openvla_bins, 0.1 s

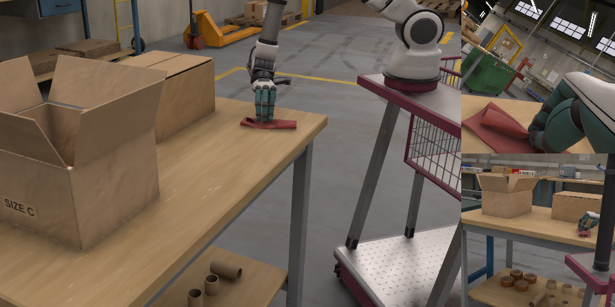R 108 -100 1340, -2 97 -26, -3 -26 -97, 0, tips 12 36 124, 19 47 124, 4 47 125, -12 47 122. Camera 1299, -1 -91 -42

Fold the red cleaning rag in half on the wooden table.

128 126 127 134 130 128 1 127 118 131 129 140 131 128 138 130 128 137 128
